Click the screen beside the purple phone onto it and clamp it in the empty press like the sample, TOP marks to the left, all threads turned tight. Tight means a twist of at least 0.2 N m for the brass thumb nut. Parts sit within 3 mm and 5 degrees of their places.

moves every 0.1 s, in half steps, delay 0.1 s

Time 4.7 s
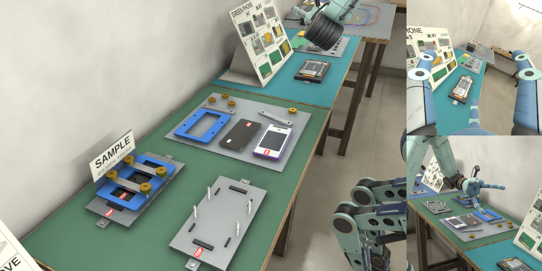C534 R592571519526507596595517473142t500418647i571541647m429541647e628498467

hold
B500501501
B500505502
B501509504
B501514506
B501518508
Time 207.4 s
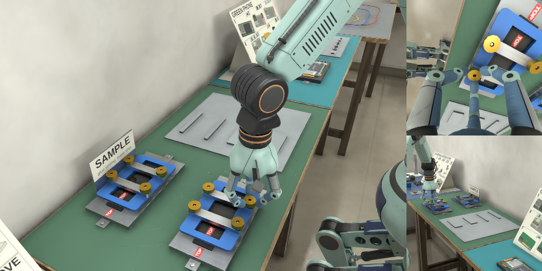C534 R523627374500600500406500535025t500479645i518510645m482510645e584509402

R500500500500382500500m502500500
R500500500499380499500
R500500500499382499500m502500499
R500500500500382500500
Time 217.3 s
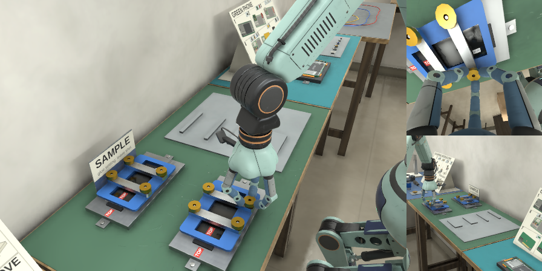C534 R523627374500600500599500516021t500480645i516509644m486511644e583510402

R500500500501606501500
R500500500500612500500
R499502501500610500500
R499502501500610500500i488495494m510490494
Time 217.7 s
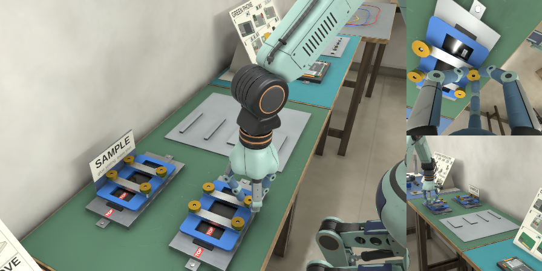C534 R523627374500600500577500436021t500480645i516508645m486511645e584510402

R500500500500608500500
R501500501500612500500
R501502501500612500500
R501502501501612499500
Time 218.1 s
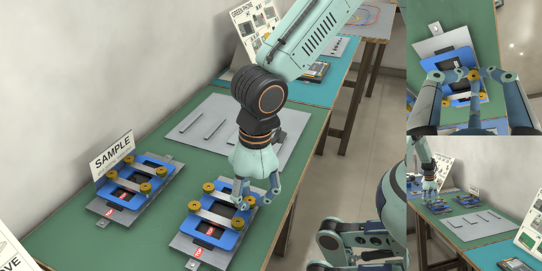C534 R522627373500600500517500401021t500480645i515509644m485511645e584509402

R501502501501608499500
R501502501500608500500
R501500501500610500500
R501500501500610500500t500509496i490493495m511489493
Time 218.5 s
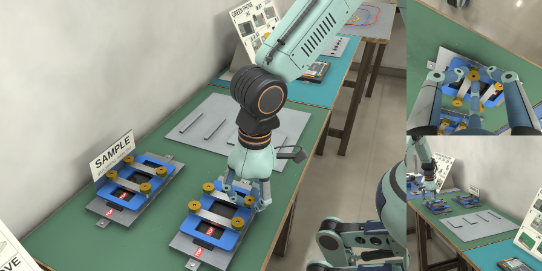C534 R522627374500600500431500428021t500480645i515510644m485511645e584510402

R501502501500610500500
R504502502500610500500
R504500502501612499500
R503500500501610499500
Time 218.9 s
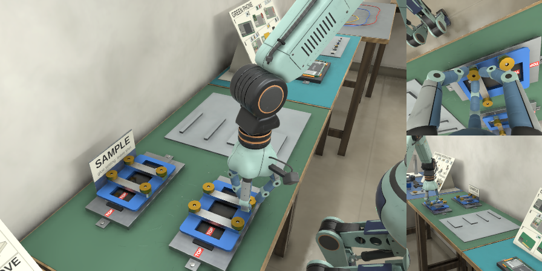C534 R522627374499600500400499492021t500480645i515509645m485511645e584509402

R503502500500610500500
R504502499500610500500
R504500499500610500500
R503500497500608500500
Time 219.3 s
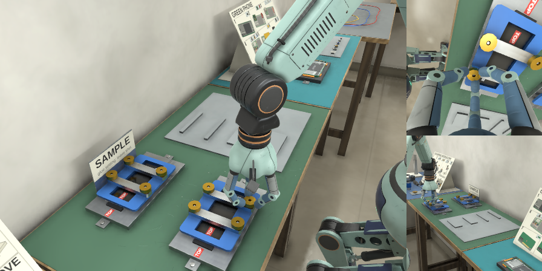C534 R522627374500600500427500569021t500480645i516509645m486511645e584510402

R503502497500610500500
R501502499500610500500
R501500499500612500500
R501500499500610500500
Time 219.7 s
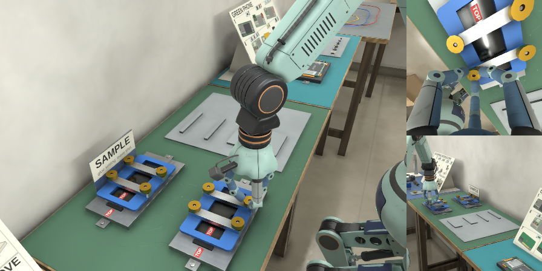C534 R522627374500600500501500600021t500480645i516509645m486511645e584510402

R501502499500612500500
R500502497500602500500
R500500497500562500500
R500500497500522500500
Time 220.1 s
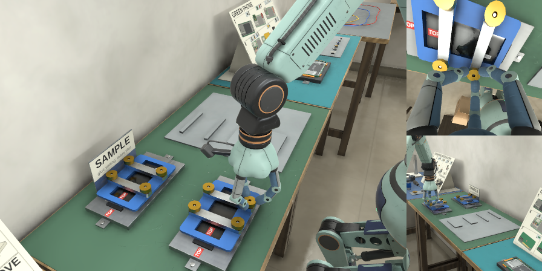C534 R523627374500600500577500564021t500480645i516509645m486511645e584510402

hold
Ri488495494
R499500499500498500500t500507497i491496496m508492495
R499500499500488500500t500502499i497498499m503497499
